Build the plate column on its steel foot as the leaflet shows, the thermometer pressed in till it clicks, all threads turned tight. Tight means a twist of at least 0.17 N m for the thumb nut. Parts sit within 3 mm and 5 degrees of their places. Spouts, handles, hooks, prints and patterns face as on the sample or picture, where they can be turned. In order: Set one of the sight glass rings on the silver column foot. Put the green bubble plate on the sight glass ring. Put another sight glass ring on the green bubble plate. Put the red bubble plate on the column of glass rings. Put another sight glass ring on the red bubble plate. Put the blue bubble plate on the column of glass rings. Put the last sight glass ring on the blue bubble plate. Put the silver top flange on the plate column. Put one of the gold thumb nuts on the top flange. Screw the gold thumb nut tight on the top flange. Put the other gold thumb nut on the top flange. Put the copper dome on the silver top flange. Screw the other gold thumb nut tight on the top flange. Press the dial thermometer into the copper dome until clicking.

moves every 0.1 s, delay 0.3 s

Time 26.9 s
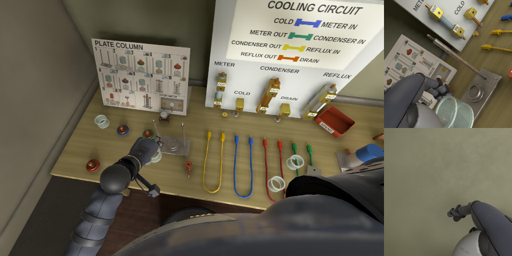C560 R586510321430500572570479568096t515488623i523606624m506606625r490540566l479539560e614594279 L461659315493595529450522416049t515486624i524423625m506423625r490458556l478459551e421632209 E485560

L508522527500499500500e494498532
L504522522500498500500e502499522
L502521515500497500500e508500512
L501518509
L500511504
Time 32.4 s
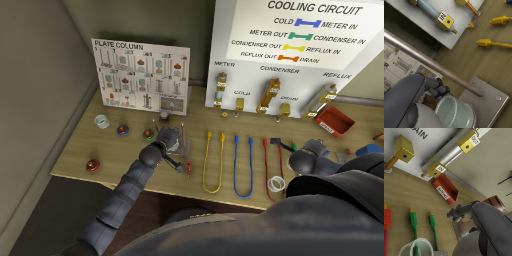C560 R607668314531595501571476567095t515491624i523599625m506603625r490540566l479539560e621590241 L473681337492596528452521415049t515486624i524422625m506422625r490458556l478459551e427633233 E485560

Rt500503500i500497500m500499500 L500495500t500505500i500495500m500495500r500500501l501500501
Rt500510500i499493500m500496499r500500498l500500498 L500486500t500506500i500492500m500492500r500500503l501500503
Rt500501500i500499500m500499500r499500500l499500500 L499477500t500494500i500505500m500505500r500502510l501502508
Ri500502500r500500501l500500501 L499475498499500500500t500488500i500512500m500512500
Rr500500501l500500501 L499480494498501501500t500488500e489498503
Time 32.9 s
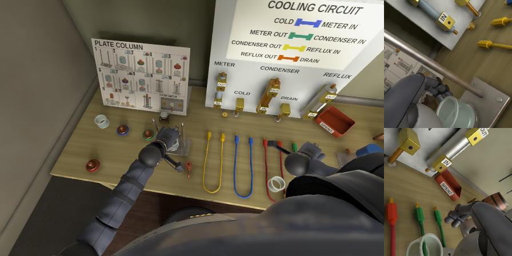C560 R607674313531595501571476566071t515504624i524588625m506591625r490540566l479539560e618595240 L473680336492596528452521415060t515491625i524417625m506417625r490458557l478459552e427633233 E485560

L497488484498502502500t500489500e485498495
L492493472497502502500t500497500i500505500m500505500
L482494464496502502500t500497500
L473492463497502502500t500498499i500502500m500502500
R499500500 L462491473497502501500t500491498i499504499m500504499r500500498l500499499
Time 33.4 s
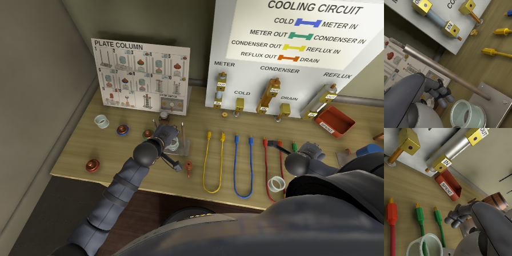C560 R607673313531595501571476566069t515505624i524589625m506589625r490540566l479539560e618595240 L472670331491596526450518415036t515478625i524427625m506427625r490460566l479461559e422633232 E485560

L453491487497502502500t500497500i500501500m500501500r500500499l500499500
L452493508497502502500t500494499i499503499m500504499r500500498l500500499
L456497525497502501500t500503501i500499501m500499501r500500501l500500501
L467503540498501501500
L479509547498501501500
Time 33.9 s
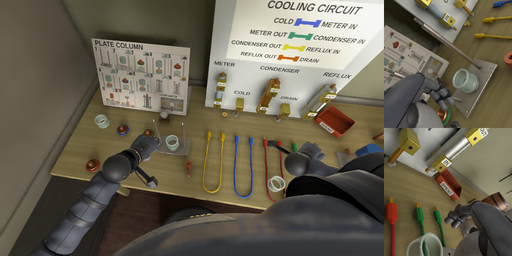C560 R607673314531595501571476566070t515505624i524589625m506589625r490540566l479539560e618595241 L453665318488597521446512416026t515473624i524432625m506432625r490460565l478461559e405627221 E485560

L493514550m500499500
L502517548500500501500
L508518538500500501500l501500500
L510515526
L507508513
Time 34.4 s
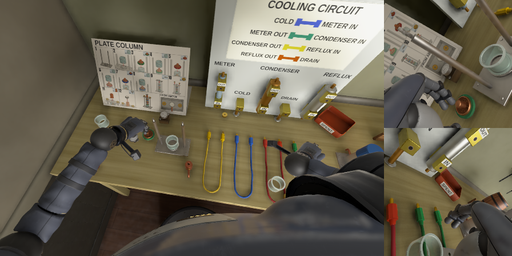C560 R607673314531595501571476566070t515505624i524589625m506589625r490540566l479539560e618595240 L441670341487598518445508417029t515475625i524431626m506431626r490460566l478461560e398622239 E485560

hold
L500500500
hold
hold
hold
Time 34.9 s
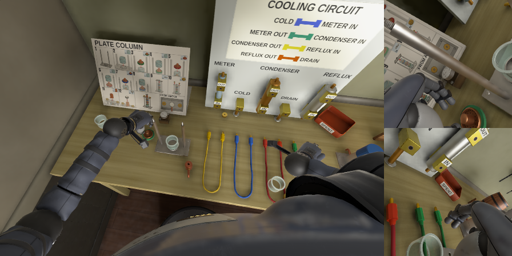C560 R607673314531595501571476566070t515505624i524589625m506589625r490540566l479539560e618595240 L444675351487598517444507417029t515475625i524431626m506431626r490460566l479461560e405623250 E485560

R501500500
R501500499 L500500499
hold
hold
hold
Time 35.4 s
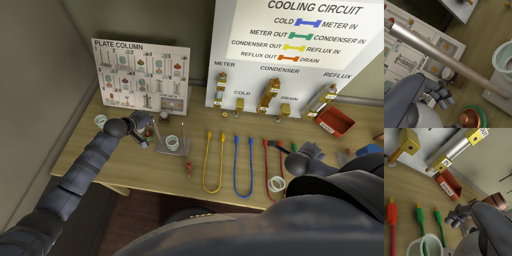C560 R607673314531595501572476566070t515505624i524589625m506589625r490540566l479539560e618595240 L444675351487598518444507417029t515475625i524431626m506431626r490460566l479461560e405623250 E485560

L500509500
L499517500t500499500i500502500m500501500
L500520499t500494499i500504499m500503499r500500499
L500518500t500498500i500502500m500503500r500501500
L500511500t500494499i500504499m500503499r500500499l500500499
L500503500t500501500i500499500m500501500r500500501l500501500
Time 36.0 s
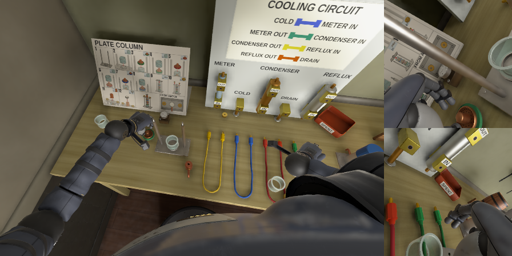C560 R607674313531595501571476566070t515505624i524589625m506589625r490540566l479539560e618595240 L444678350487598518445507417029t515475625i524432626m506431626r490460566l479461560e406623250 E485560

Li500499500
Li500499500m500503500
Lm500504500
Lm500504500l500499500
Li500499500m500504500
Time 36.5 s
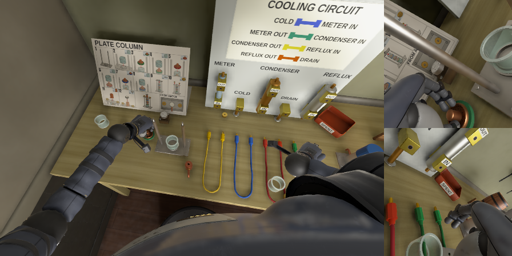C560 R607674313531595501571476566070t515505624i524589625m506589625r490540566l479539560e618595240 L444683350487598518445507417022t515471624i524434625m506435625r490460566l479461560e408624250 E485560

Lm500504500
Lm500504500
Lm500505500
Lm500505500
Lm500505500
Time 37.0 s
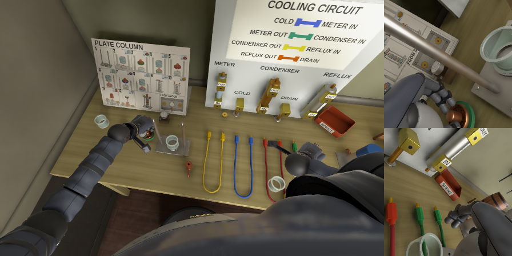C560 R607674313531595501571476566070t515505624i524589625m506589625r490540566l479539560e618595240 L444683350487598518445507417020t515472624i524434625m506441625r490460567l479461560e408624250 E485560

Lm500501500
Lt500494499i500502500m500501499r500500499l500500499
Lt501492498i500503499m500502498r500500497l500500497
Ll501500497
L500499500t500495499i500503499m499504498r500500497
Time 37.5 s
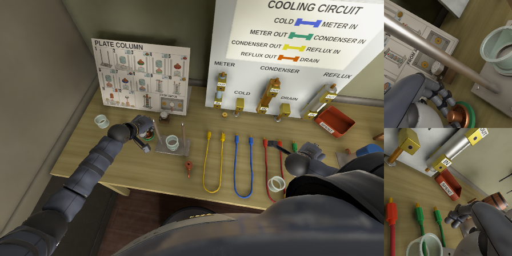C560 R607674313531595501571476566070t515505624i524589625m506589625r490540566l479539560e618595240 L444683350487598518445507417018t515473624i524433625m507447625r490460567l479461560e408624250 E485560

L500497500t500494499i499504499m499505498r500500497l501499498
L500491500t500492498i499505499m499505498r500500497l500500498
L500488500t500495499i500502500m500502500r500500497l500500498
L500491500t500498500m500500501r500500497l500500498
L500497500t500499500l500499498
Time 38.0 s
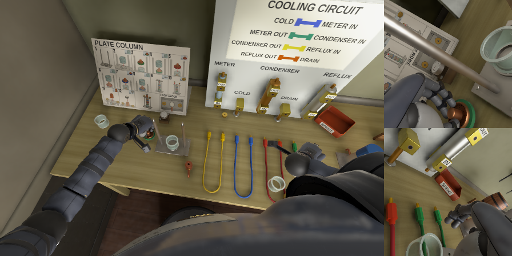C560 R607674313531595501571476566070t515505624i524589625m506589625r490540566l479539560e618595240 L444683350487598518444507417012t516468623i524436624m506447624r490460563l479461557e407624250 E485560

Lt500497499i500502500m500502499r500499498l500499498
Lt499501502i500501501m501499501r500500507l500501506
Li500501501
Lt499501502i500502501
Lt500497501i500504501
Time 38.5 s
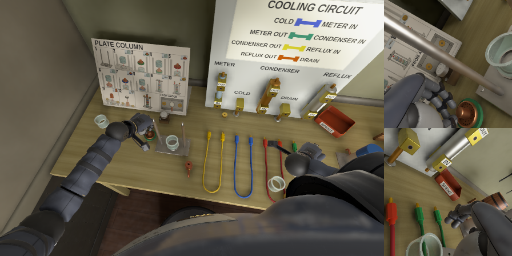C560 R607674313531595501571476566070t515505624i524589625m506589625r490540566l479539560e618595240 L444680350487598518445507417002t516462622i523439624m506451624r490460559l479459553e406623250 E485560

L500498500t500506500i500497500m500488500
L500496500
L500495500m500490501
L500495500t500505500i500496500m500494501
L499495500t500505500i500495500m500495500
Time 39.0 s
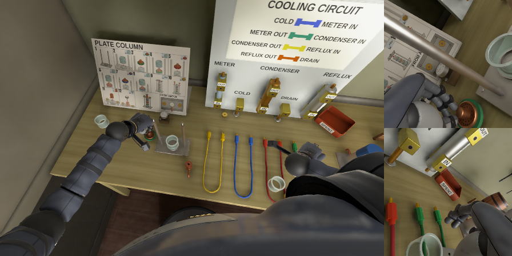C560 R607674313531595501571476566070t515505624i524589625m506589625r490540566l479539560e618595240 L444679350487598518444507417004t515463625i523442626m507447625r490460566l479461559e406623250 E485560

L499494500
L500494500t500505500i500496500m500496500
L500495500t500503500
L500496499
hold
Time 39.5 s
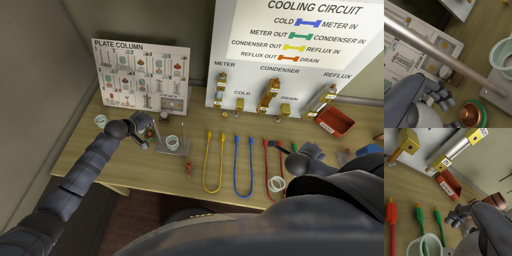C560 R607674313531595501571476566070t515505624i524589625m506589625r490540566l479539560e618595240 L444676350487598518445507417024t515472624i523434625m507434625r490460566l479461559e406623250 E485560

hold
hold
L504504499
L507509498
L506514498
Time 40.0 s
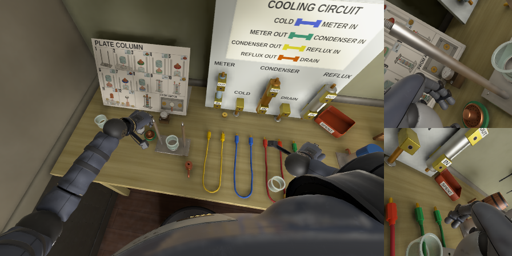C560 R607674313531595501571476566070t515505624i524589625m506589625r490540566l479539560e618595240 L444675350487598518445507417029t515475624i523431625m507431625r490460566l479461559e405623250 E485560

L503516499t500497500i500503500m500502500
L501515499t501495499i500502499m499503499
L500513499t500498500i500502500m500502500
L500508500t500495499i500502500m500503499r500500499
Lt500501501i500500501m500500501r499500500
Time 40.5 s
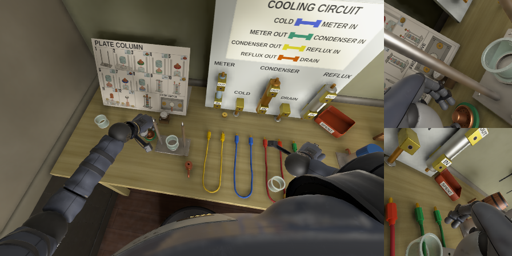C560 R607674313531595501572476566070t515505624i524589625m506589625r490540566l479539560e618595240 L446681350487598517445507417026t515474624i523433625m507432625r490460566l479461559e408624249 E485560

hold
Lt500503501i500504500m500503500
Li500506500m500506500
Li500506500
Li500501500m500505500
Lm500506500
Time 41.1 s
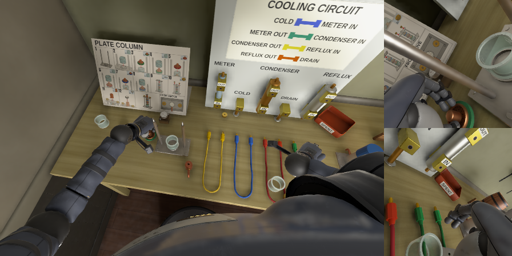C560 R607674313531595501571476566070t515505624i524589625m506589625r490540566l479539560e618595240 L446683350487598518444507417021t515471624i523435626m506435626r490460566l478461559e409624250 E485560

Lm500506500
Lm500506500
Lt501498500i500502500m500501500
Lt501491498i500505499m500502498r501500499
Lt502485496i499508497m499505496r501500497l501500497
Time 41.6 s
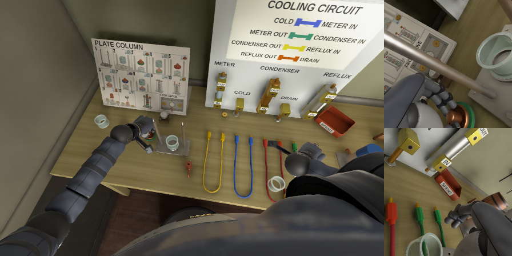C560 R607674314531595501571476566070t515505624i524589625m506589625r490540566l479539560e618595240 L446683350487598518445507417017t514473625i524438626m506444626r490460566l478461559e409624250 E485560

Lt502481494i498510496m499507496
L500499500r500500497
L500497500i498512496r500500497l501500498
L499493500t502485496i499510497m500507497l501500498
L500488501m500504498r500500497l500500498
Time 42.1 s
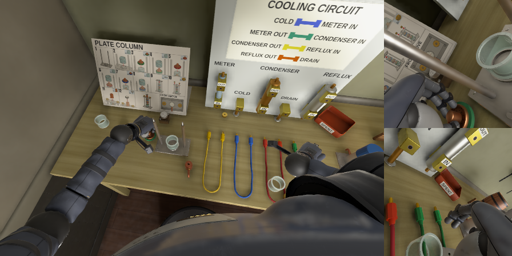C560 R607674314531595501572476566070t515505624i524589625m506589625r490540566l479539560e618595240 L446683350487598518445508417013t514470624i524438626m506447624r491460563l479461557e409624250 E485560

L500490500i498510497m500503499r500500497l500500498
Lt501488496i498512496l500500498
Lr499499498l500499498
hold
L500497501
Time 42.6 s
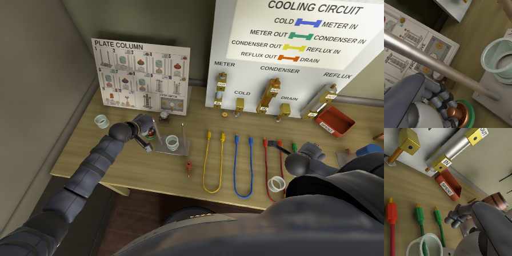C560 R607674313531595501572476566070t515505624i524589625m506589625r490540566l479539560e618595240 L446680350487598518444507417005t515465623i524440625m506451623r491460560l479461554e408624249 E485560

L500484501500501500500t502487496i497512496r500499499l500499499
L499468501
L499455503500501500500
L499448505t503486496i497513496m500502500r500498499l500499499
L500445506499501500500
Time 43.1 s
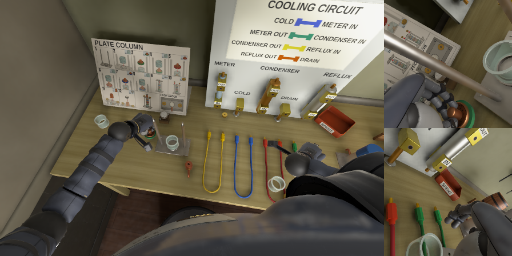C560 R607674313531595501571476566070t515505624i524589625m506589625r490540566l479539560e618595240 L446677350487598518444507417004t514465623i525441625m506451623r490459557l479459552e407624249 E485560

L503444506
L505444504500499499500
L508445501500498499500
L511446498500497499500i496514494
L514447495500496499500
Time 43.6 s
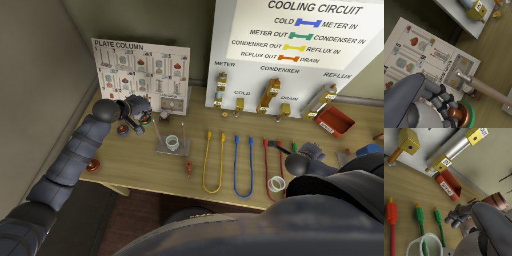C560 R608674313531595501571476566070t515505624i524589625m506589625r490540566l479539560e618595240 L446650352487598517443507418004t514465624i525441626m506451624r490457556l478458551e402618256 E485560

L518449491500495499500
L522451487499494499500
L526455482499492499500
L529461478500489499500
L532473474500486498500i498514495m500500501e515489521
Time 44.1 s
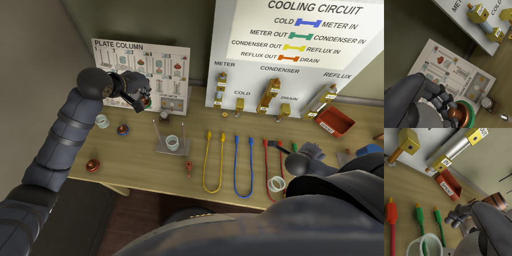C560 R607674313531595501571476566070t515505624i524589625m506589625r490540566l479539560e618595240 L453620350488598517448509415004t514465624i523441626m506452624r490457556l478458551e403613266 E485560

L533488473500483497500e506484520
L528510477500482498500e500487513
L521529482500482498500e499495505
L512543489500482497500e502509493
L507550494501482497500e507520484
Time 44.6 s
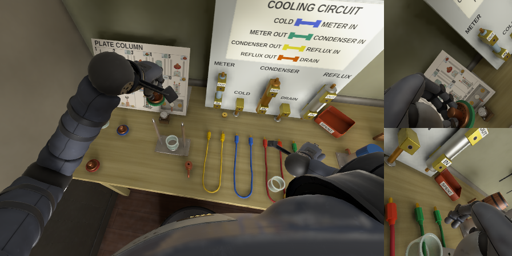C560 R607674313531595501572476566070t515505624i524589625m506589625r490540566l479539560e618595240 L469604338488598514470510405004t514465624i524441626m506452625r490457556l478458551e411607278 E485560

L503551498501484498500e508521480
L501547501501487498500e507519481
L499544502500488498500e506516483
L497542503500489499500i497515494
L497541504501489499500
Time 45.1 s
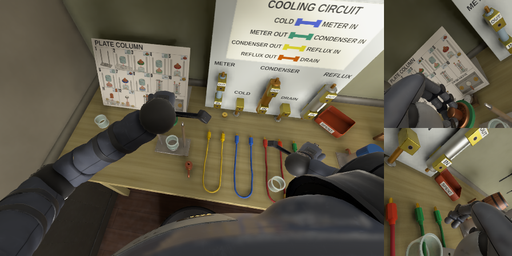C560 R607674313531595501571476566070t515505624i524589625m506589625r490540566l479539560e618595240 L476626332487599511503512401004t514465624i524441626m506452625r490457556l478458551e413612274 E485560

L497541504502488499500
L497540504502487499500
L496539504501487499500e512509492
L497537503501487499500e513507494
L498532503502487499500
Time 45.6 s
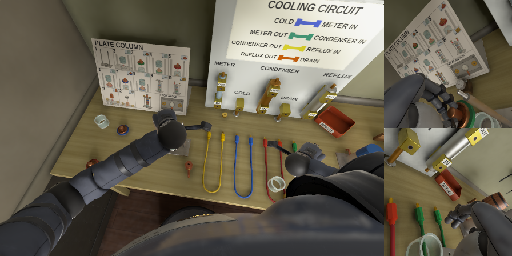C560 R607674313531595501571476566070t515505624i524589625m506589625r490540566l479539560e618595240 L475650334487599510525513404004t514465624i525441626m506452625r490457556l478458551e418620265 E485560

L499518501501492499500
L500505500
hold
hold
R498507500 L499504500500500502500
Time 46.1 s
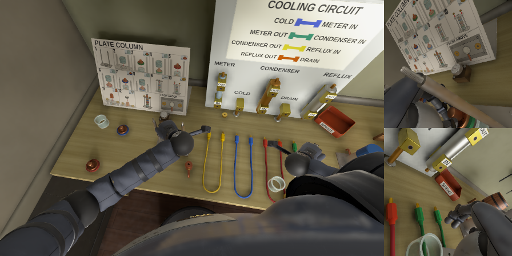C560 R607674313531595501571476566070t515505624i524589625m506589625r490540566l479539560e618595240 L473667335487599509546514412004t514465624i525441626m506452625r490457556l478458551e425624262 E485560

R497514500e494510502 L498508501499500503500
R498517500e493511503 L499509501499500502500
R499518500t500505500i500496500m500496500e493511501 L500508501
R499517500i500495500m500495500e492511501 L500505499
R499514500t500505500i500495500m500495500e493509501
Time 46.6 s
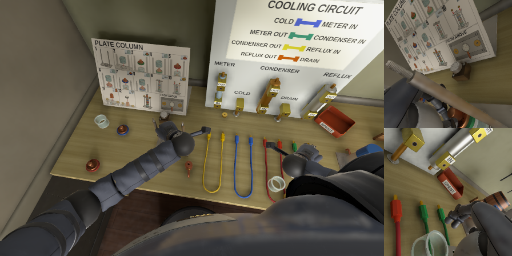C560 R607677314531595501571476566070t515505624i524589625m506589625r490540566l479539560e617597240 L473670336485598508545514412004t514465624i525441626m506452625r490457556l478458551e425624262 E485560

R500509499t500505500i500495500m500495500
Ri500495500m500495500
Rt500504500i500495500m500495500
Rt500504500i500495500m500495500
Rt500499500i500495500m501500500
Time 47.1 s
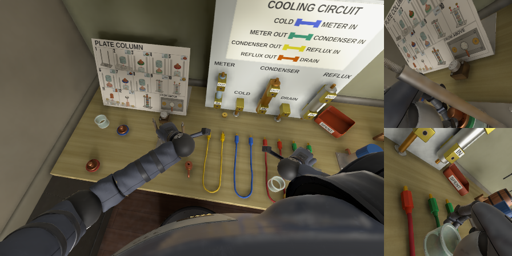C560 R607685313531595501572476566056t515512624i523582625m506583625r490540566l479539560e613602241 L473671336484598508545514412004t514465624i525441626m506452625r490457556l478458551e426624262 E485560

Rt500503500i500499500m500499500
Rt500511499i500497500m500496499r500500498l500500498
Rt501518498i499494499m500492498r500500497l501500497 Lt504486495
R500498500t501518498i499492499m500491498r500500497
R500496500t501518498i499490499m500490498r500500497l501501497
R499491500t501518497r500500497
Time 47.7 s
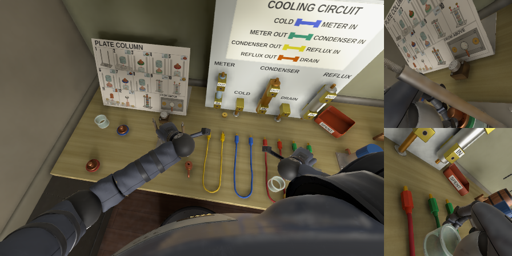C560 R607685313531595501572476566051t515513624i524578626m506580626r490540565l478539559e613602241 L473671336484598508545514412004t514465624i525441626m506452625r490457556l478458551e426624262 E485560

R499488500r500500497l500500498
R500491500t501519497r500500497l500500498
hold
Rr500501498l500501498
hold
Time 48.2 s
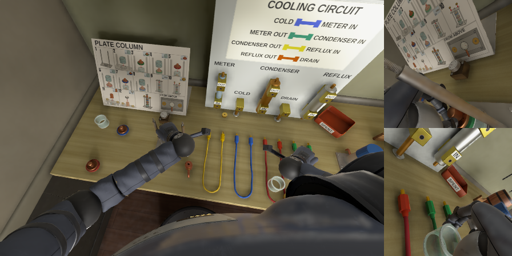C560 R606682314531595501571476566049t515514625i524577626m506578625r490540561l479540555e615600240 L473671336484598508545514412004t514465624i525441626m506452625r490457556l478458551e426624262 E485560

Lt503489497i497511496
Rr499501498l500501498 Lt501496499i499504499
Lt500501500i500499500m500499500
Lt500502500i500498500m500497500
Rr500502499 Lt500503500i500497500m500496500
L500498501t500504500i500496500m500495501
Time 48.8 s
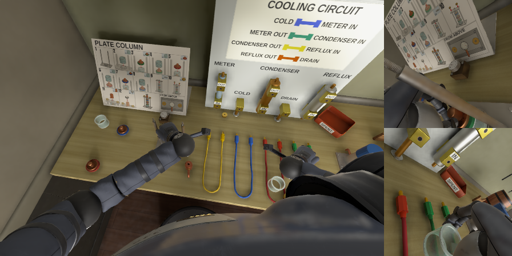C560 R606681314531595501571476566049t515514625i524577626m506579625r490541557l478541552e615599240 L473671336484598508545514412005t514466624i524441626m506452625r490457556l478458551e426624262 E485560

R499497500 L500495500t500505500m500490500r500501502l500501501
R497487502500498500500 L500488500t500511500i499493499m500483500r500503503l501503503
R492477504500495500500 L500482498t501506500i499495499r500502506l500501504
R478474508500493500500e507492509 L502482488500502500500t501502501r500501504l500501503
R464476512500491500500 L503486475499503500500r500500503l501501506
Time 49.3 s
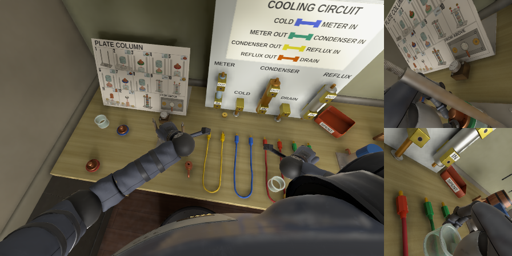C560 R606681313531595501572476566049t515514625i524577626m506579625r490543556l478542551e615599240 L473671336484598508545514412013t514470624i525436626m506447625r490457556l478458551e426624262 E485560

R454482511499491499500 L498486463499503501500r500500502e485503485
R449489507499492500500 L489485457499502501500r500500502e477502481
R447494504500492500500 L475488460499502501500r500500502e468500477
R447497501500492500500 L463491467499502501500r500500502e460497475
R447499498500493500500 L453496476498501501500r500500502e455491474
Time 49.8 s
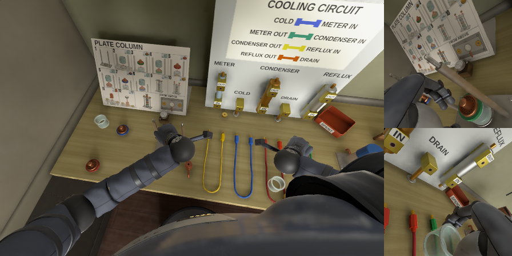C560 R592669318531595504562476575049t515514625i524577626m506578625r490543556l478542551e615599244 L473662326484598508542514410030t515475625i524431625m506431625r490460563l479461558e421625258 E485560

R447500496500493500500 L448500484498501501500e454485474
R447500495500493501500 L447503490e455481475
R447501494500493501500 L447506494498501500500e457478476
R448501493500493500500 L447508498e461475478
R448501492500493500500 L447509501499500501500e466474479
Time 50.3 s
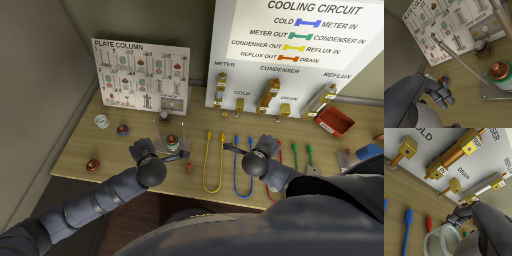C560 R563667319531595508551476583049t515514625i524577626m506578625r490543556l478542551e602615248 L452658310483598507539513409030t515475625i524431625m506431625r490460566l479461559e400621245 E485560

R448500492500493500500 L448511502499500501500e470474481
R448500493499493500500e459518497 L448513503498500501500e474474483
R449499493499493501500e457516491 L448514504e478475485
R451498493500493501500 L448515504499500501500
R452498495500492500500 L449517504499500502500
